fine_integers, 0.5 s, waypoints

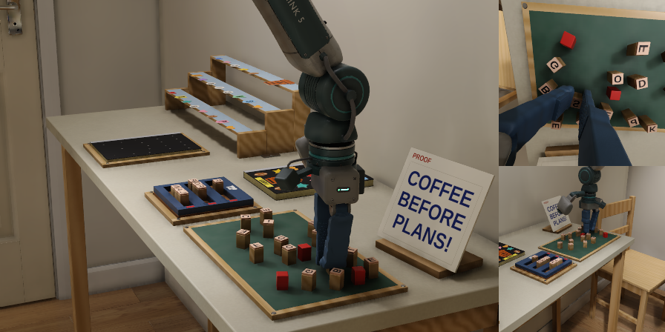R 605 -204 21, 1 0 -100, 54 84 0, 15. Camera -233 -922 502, 66 69 -30, 73 -69 0
60471,-20374,2124,8817,30106,49,1490

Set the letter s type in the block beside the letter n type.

58648,-18727,6089,8818,30107,49,1096
